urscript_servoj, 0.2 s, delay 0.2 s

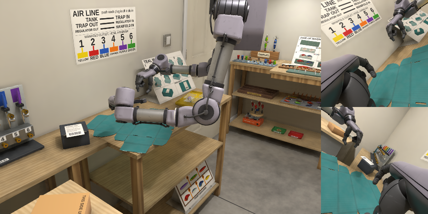R joints 4 18 85 -106 63 110, 481 -160 144, 18 34 -93, 53 76 38, 40, tips 15 9 117, 24 84 119, 5 43 74, -11 40 66, -27 38 59. L joints 4 18 85 -106 64 110, 480 159 144, 17 -34 -92, -53 76 -38, 40, tips 15 -9 117, 24 -84 119, 5 -44 75, -11 -40 66, -27 -38 59. Torso joints 776. Base. Camera 49 1216 638, 21 -90 -38, -97 -23 0
servoj([0.0724, 0.3172, 1.4842, -1.8585, 1.1080, 1.9119]) # right
rq_move(149) # right
set_thumb([0.015, 0.009, 0.117]) # right
set_index([0.024, 0.084, 0.119]) # right
set_middle([0.005, 0.043, 0.074]) # right
set_ring([-0.011, 0.040, 0.066]) # right
set_little([-0.027, 0.038, 0.059]) # right
servoj([0.0707, 0.3168, 1.4847, -1.8539, 1.1093, 1.9134]) # left
rq_move(149) # left
set_thumb([0.015, -0.009, 0.117]) # left
set_index([0.024, -0.084, 0.119]) # left
set_middle([0.005, -0.044, 0.075]) # left
set_ring([-0.011, -0.040, 0.066]) # left
set_little([-0.027, -0.038, 0.059]) # left
set_torso([0.776])
set_base([0.000, 0.000, 0.0000])

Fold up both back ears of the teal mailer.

servoj([0.1203, 0.2595, 1.3617, -1.9097, 1.1635, 1.6879]) # right
set_index([0.025, 0.084, 0.119]) # right
set_ring([-0.011, 0.040, 0.067]) # right
set_little([-0.027, 0.038, 0.060]) # right
servoj([0.1259, 0.2442, 1.3667, -1.9315, 1.1721, 1.7088]) # left
rq_move(150) # left
set_thumb([0.016, -0.009, 0.117]) # left
set_index([0.025, -0.084, 0.119]) # left
set_ring([-0.011, -0.040, 0.067]) # left
set_little([-0.027, -0.038, 0.060]) # left
set_base([0.000, 0.000, 0.0006])
